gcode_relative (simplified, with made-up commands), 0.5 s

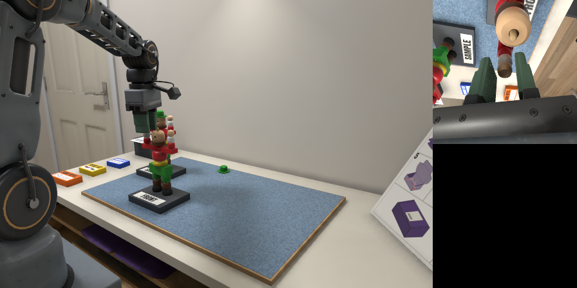R 447 140 211, 0 0 -100, -93 -36 0, 27. Base. Camera -64 -521 382, 75 61 -26, 63 -78 -2

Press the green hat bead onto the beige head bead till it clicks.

G91 G1 X4.9 Y-0.7 Z16.9 A0.0 B0.0 C1.0 S25.4
